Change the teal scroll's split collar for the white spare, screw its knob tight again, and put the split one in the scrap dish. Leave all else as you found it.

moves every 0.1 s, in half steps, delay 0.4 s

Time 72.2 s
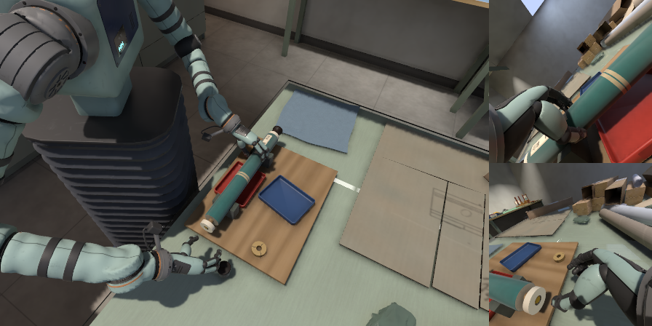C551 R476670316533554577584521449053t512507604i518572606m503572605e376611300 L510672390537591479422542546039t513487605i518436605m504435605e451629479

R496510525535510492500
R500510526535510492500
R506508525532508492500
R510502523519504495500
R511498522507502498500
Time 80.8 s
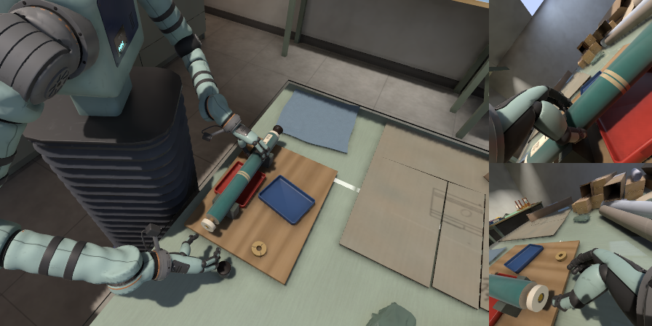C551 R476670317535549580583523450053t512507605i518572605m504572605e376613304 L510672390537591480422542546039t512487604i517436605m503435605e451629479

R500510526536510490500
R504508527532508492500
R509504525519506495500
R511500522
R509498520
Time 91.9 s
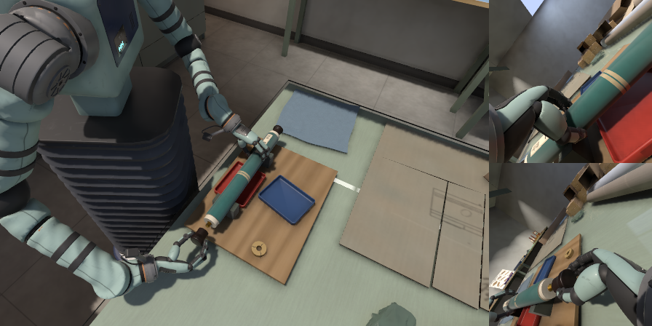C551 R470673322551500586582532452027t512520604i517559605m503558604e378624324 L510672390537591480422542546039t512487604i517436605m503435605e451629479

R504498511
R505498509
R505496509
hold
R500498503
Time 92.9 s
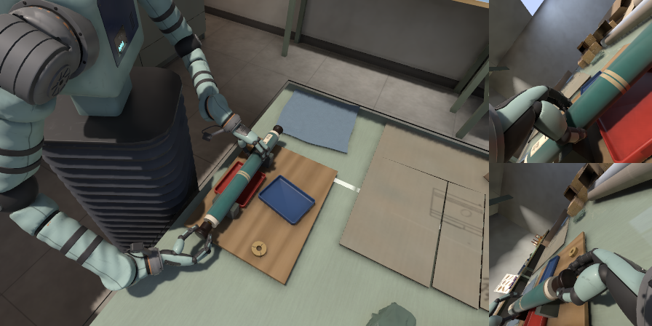C551 R473673326552494585582531452027t513520604i517559605m503558604e379626327 L510672391537591480422542546039t512487604i517436605m503435605e451629479

R500496503511500519500
R500498503514500527500t503520495i499485496m501495499
R499498502518500529500t504523493i499483495m501494499
R499496502518500529500
R500496503516500531500t503518495i499486496m500495499
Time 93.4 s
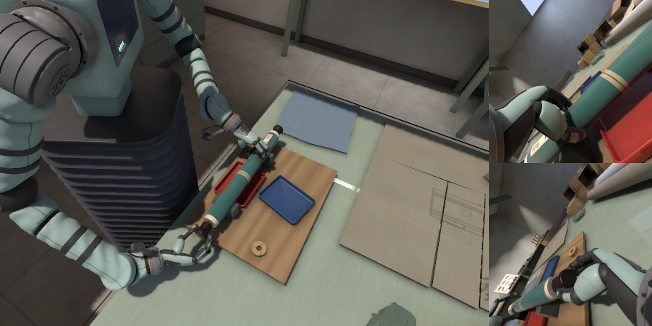C551 R473673326553494585581533452026t512520604i518559605m503558604e379626327 L510672391537591480422542546039t512487604i517436605m503435605e451629479

R502496501518500532500t503517495i499487496
R502496501519500531500t503517496m500496499
R502496501518500529500t503519495i499486496m500495498
R500496503518498529500t503518495i499487496
R500496503518498529500
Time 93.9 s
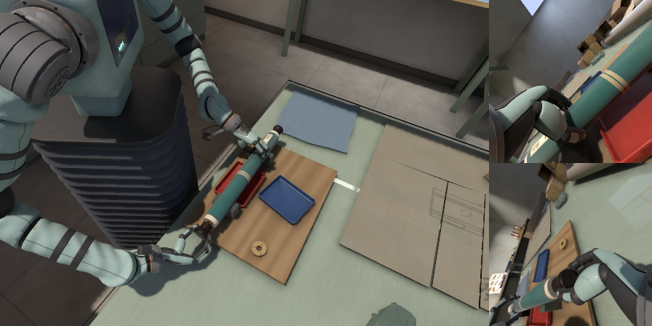C551 R473673326554495584568561460026t512520604i518559605m504558605e375620315 L510672391537591480422542546039t512487604i517436605m503435605e451629479

R502496501518500529500t504519495
R500496503516500531500t504522493i498484495m501494498
R500496503516500531500t505526491i498482494m501493498
R502496501518500529500
R502496501518498529500t504525492i500482495m500494498
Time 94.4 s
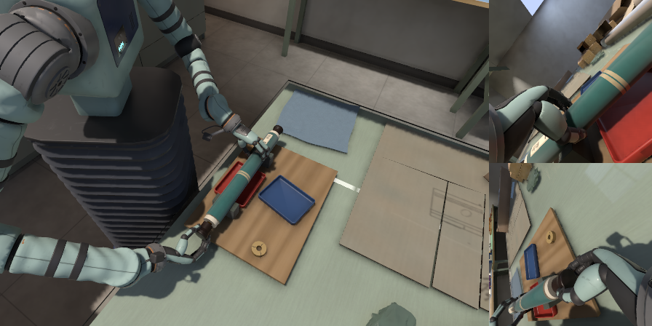C551 R473673326555496583547584473026t512520604i518559605m503558605e379611298 L510672390537591480422542546039t512487604i517436605m503435605e451629479

R500496503516498531500i500482495
R502496501516500531500
R502498501518500529500t503523493i499483495
R502498501519500531500t503521494i499485496m501495499
R502496501518500532500t502519494i499487496m501496499e535488485
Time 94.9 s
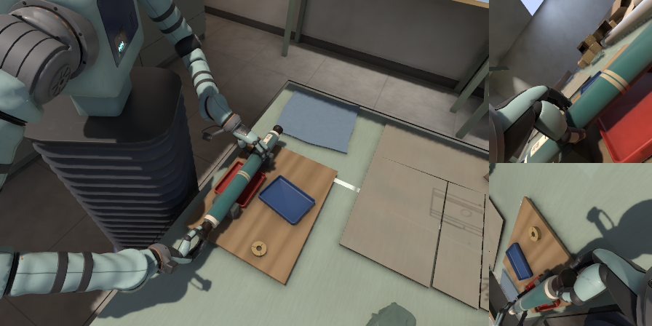C551 R473673326556498583520597488026t514520604i517559605m503558605e390602284 L510672390537591480422542546039t512487604i517436605m503435605e451629479

R502496501516498531500t502518495i499488497
R502496501518498529500t503516496m500497499e529498492
R502498501518500529500t503517496m500496499e522506497
R502498501518500529500t503518495i499487496e520508501
R503496502518498529500e518512504
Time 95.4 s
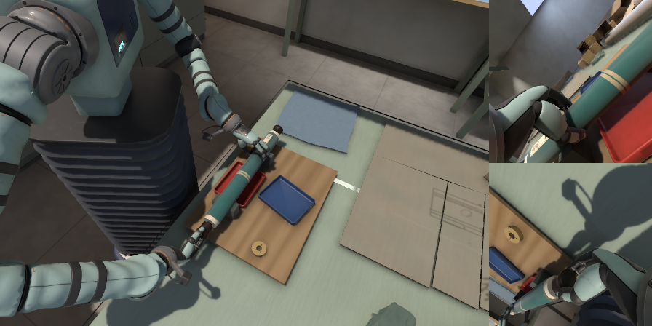C551 R473673326556501583490599506026t513520604i518559605m504558605e401596276 L510672390537591480422542546039t512487604i517436605m503435605e451629479

R503496502518498529500
R502498501518500529500t504520494i499486496m500495498e516516505
R502498501519500531500t505522493i499484496m500494498e513522510
R502498501519500531500t505523493i499484495e514522511
R502498501516500528500e514522511
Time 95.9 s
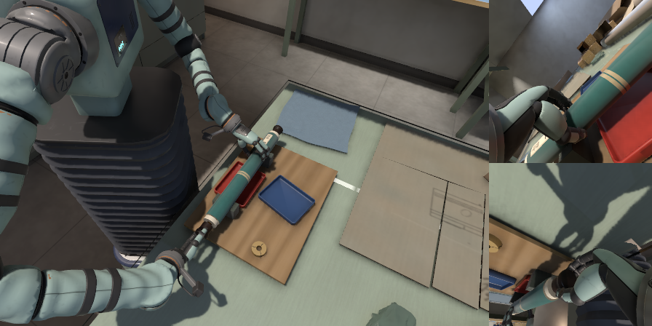C551 R473673326555503583463590522026t512520604i518559605m503558605e407596276 L510672390537591480422542546039t512487604i517436605m503435605e451629479

R500498503514500524500t504522493e511522512
R502498501512500517500
Rt504521494i500486496m501495498e504512508
hold
R500498503t504519494
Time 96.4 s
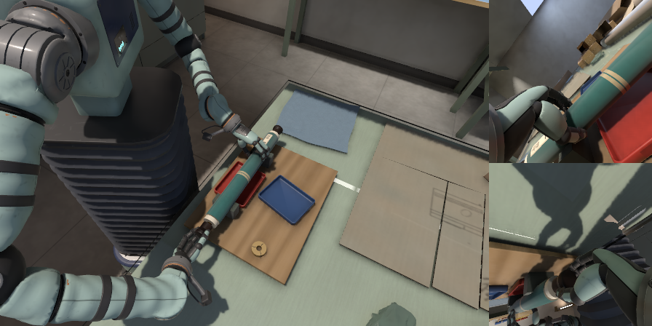C551 R473673326554505584439571535026t513520604i517559605m503558605e411601278 L510672390537591480422542546039t512487604i517436605m503435605e451629479

hold
R500498500500500500500
Rm500496499
Rt504519495
Lt503461484i501526492m500514496
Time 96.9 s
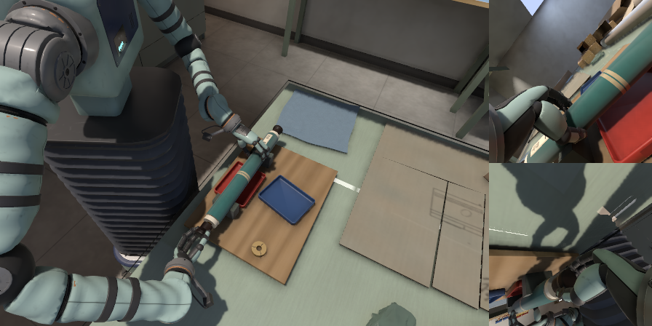C551 R473673326554505584434564539026t513520604i518559605m503558605e412603279 L510672390537591480422542546039t512487604i517436605m503435605e451629479

Rt503514497i499490498m500497499
R500498503500500497500t501504499i500497499m500499499
R500498503499498494500t500499500i500501500m500501500e492510507
R502498501502494491500t500499500i500501500m500501500e494518513 Lt503461485i498525493
R502498501499492482500t500498500i500502500m500502500
R500498503480494451500t500498500i500502500m500503500
R498498503457498422500t500494500i500506500m500507500e417504518
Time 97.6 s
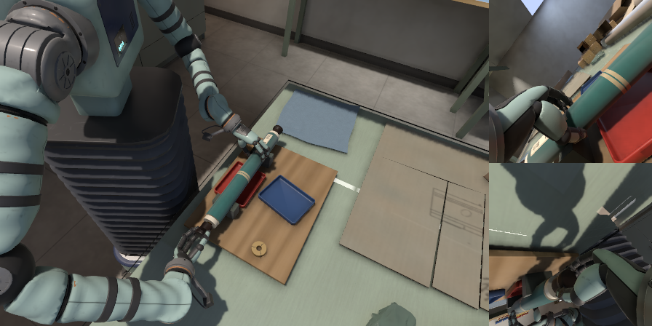C551 R473673326554505584434564539027t513519604i518559605m503558605e412603279 L510672391537591480421542545038t512487604i520436605m503435605e451629479

R497496500447500409500i500505500
R496496499447502406500m501504500
R497496500447502406500
R498496499447502406500
R496498499447502406500
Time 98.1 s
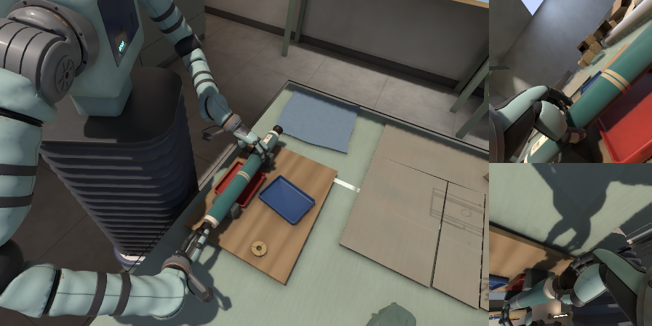C551 R473673326550500587460589523034t512516604i518563605m503562605e402606282 L510672390537591480421542545039t512487604i519436605m503435605e450629479

R496498499445502408500t500504500i500497500m500497500
R496498502445502408500t500506500i500495500m500496500
R498500503450502415500m500496500e524550618
R498500503464502439500t500504500i500495500m500496500
R499498502t500499500i500499500m500501500
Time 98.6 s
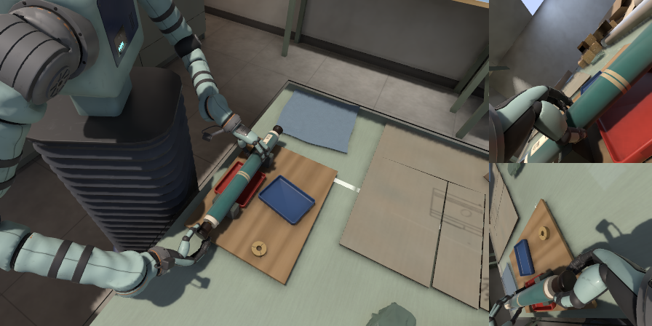C551 R473673325550499587545586475042t512512604i518566605m504566605e378617307 L510672390537591480421542545039t512487604i519436605m503435605e451629479

R500496500517500526500t501515497i500490498m500496499
R500498500544500573500t503529490i499481494m500492497e464458410
R499498502553500591500t505538484i499475491m500488496
R498496499553500594500t505534486i499477492m500490497
R498498499555500595500i499476492m500490497
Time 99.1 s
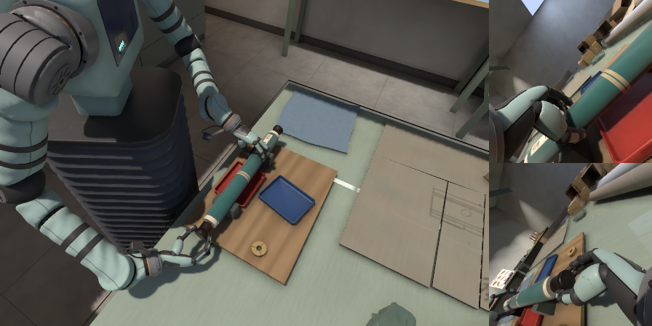C551 R472673325551500586582530452033t512517604i518562605m504562605e380627333 L510672391537591479421542545039t512487604i519436605m503435605e451629479

R498498499555500595500t504529489i499479494m500491498
R498498499554498596500t504525491i499482495m500493498
R497500500554498596500t503519494i499487496m500496499
R497498500552498595500t502514497i499490498m501498500
R498498499550498588500t501509498i499495499m500499500e593502479 Lt504461485i498526492m501514496
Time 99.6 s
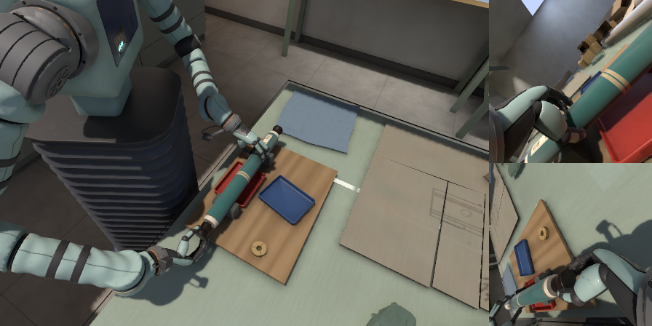C551 R472673326551499586529594484027t512520604i518560605m503559604e381612298 L510672390537591480421542545039t512486604i519436605m503435605e451629479

R498498499536498561500t500503500i500499500m500499500e558516500
Rt500501500i500501500m500500499e519514508
R499498502483498474500t501500500i500501500m500501500
R497498500458500428500t501500500i500502500m500502500e421500516
R497496500447500409500t501499500i500503500m500503500
